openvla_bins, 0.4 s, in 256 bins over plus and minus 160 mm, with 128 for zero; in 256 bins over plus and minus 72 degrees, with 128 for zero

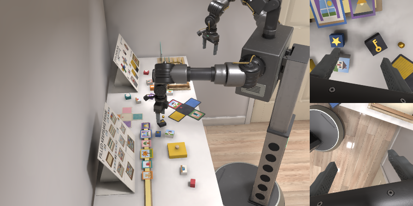R 360 -350 2124, 2 80 60, -54 -50 68, 95. L 35 80 1922, 2 80 60, 33 -58 75, 77. Base. Camera 1321, -2 -80 -60

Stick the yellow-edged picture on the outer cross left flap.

128 128 128 128 128 128 221 95 182 57 130 176 164 179 128 128 128
